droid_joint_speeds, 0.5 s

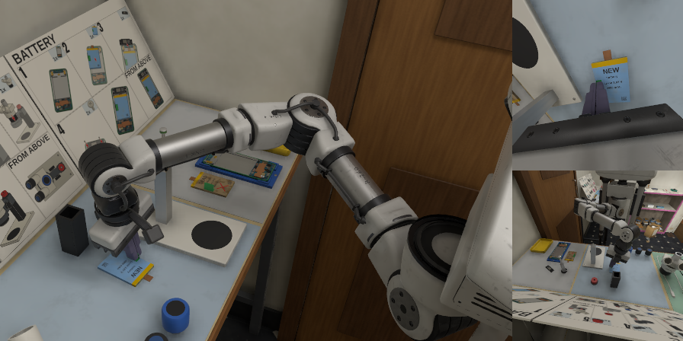R joints 35 105 -89 100 -81 99 -120, 734 90 883, 1 -21 -98, -6 98 -21, 0. Torso joints 531. Base. Camera 281 562 1577, 34 -72 -61, -86 -50 10

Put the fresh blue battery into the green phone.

[-0.02, 0.24, 0.18, -0.24, 0.31, 0.26, 0.36, 1.00, 0.000, 0.000, 0.000, 0.000]
